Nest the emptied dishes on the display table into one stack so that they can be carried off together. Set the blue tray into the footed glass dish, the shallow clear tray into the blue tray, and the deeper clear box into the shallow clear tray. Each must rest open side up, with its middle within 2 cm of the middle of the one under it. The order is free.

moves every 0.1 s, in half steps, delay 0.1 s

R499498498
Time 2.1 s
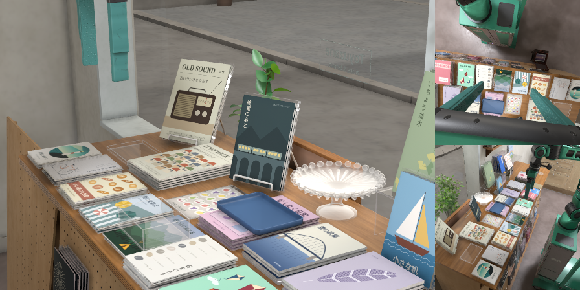C518 R456560534500600500452500588128e404491442

R496508517500506500500
R494524542502516503500
R491540570502526506500
R492550586503534508500
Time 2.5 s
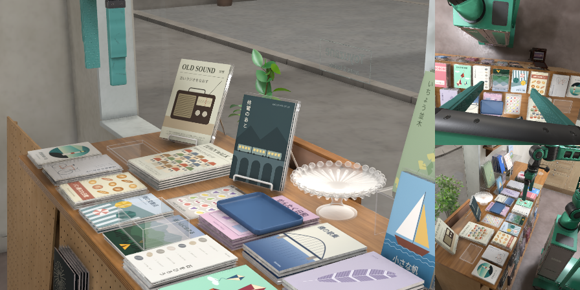C518 R455564542498600501462498593128e408491448

R487556599504536509500
R490558602504538509495
R490556602504538509500
R488558603504538509497
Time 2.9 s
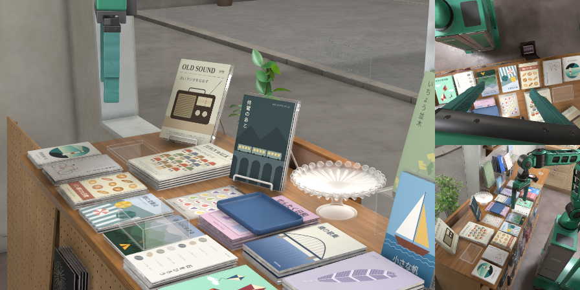C518 R453576563492600503488496599123e420496463

R490558602505538508500
R489556600505538508497
R490556599505538508500
R491556601505538508497
